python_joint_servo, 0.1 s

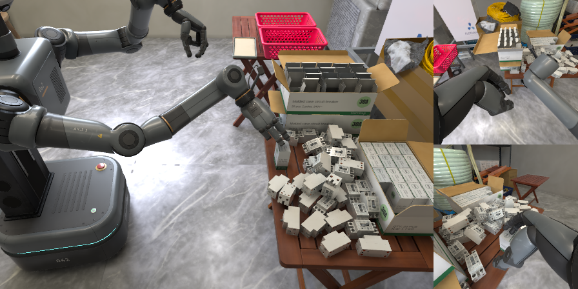R joints 64 12 -27 51 -7 -87 118, 809 -183 609, 56 9 -83, 16 -99 0, 70, tips 17 4 124, 27 90 125, 6 90 124, -13 40 67. L joints 64 42 -24 112 65 -101 83, 578 50 781, -9 -50 -86, -97 -14 18, 14, tips 17 -32 124, 25 -62 125, 6 -62 125, -13 -40 67. Torso joints 215. Camera 508 -893 1216, 11 74 -66, 99 -15 0
right.servo_j([1.118, 0.213, -0.467, 0.891, -0.121, -1.524, 2.067])
right.gripper.move(0.070)
right.move_thumb(0.017, 0.004, 0.124)
right.move_index(0.027, 0.090, 0.125)
right.move_middle(0.006, 0.090, 0.124)
right.move_ring(-0.013, 0.040, 0.067)
left.servo_j([1.122, 0.738, -0.416, 1.950, 1.133, -1.758, 1.453])
left.gripper.move(0.014)
left.move_thumb(0.017, -0.032, 0.124)
left.move_index(0.025, -0.062, 0.125)
left.move_middle(0.006, -0.062, 0.125)
left.move_ring(-0.013, -0.040, 0.067)
torso.move(0.215)

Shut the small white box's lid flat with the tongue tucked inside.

right.servo_j([1.120, 0.213, -0.462, 0.889, -0.115, -1.525, 2.065])
right.move_index(0.027, 0.089, 0.125)
left.servo_j([1.123, 0.737, -0.417, 1.948, 1.133, -1.757, 1.452])
left.gripper.move(0.015)
left.move_thumb(0.017, -0.030, 0.124)
left.move_index(0.025, -0.064, 0.125)
left.move_middle(0.006, -0.064, 0.125)
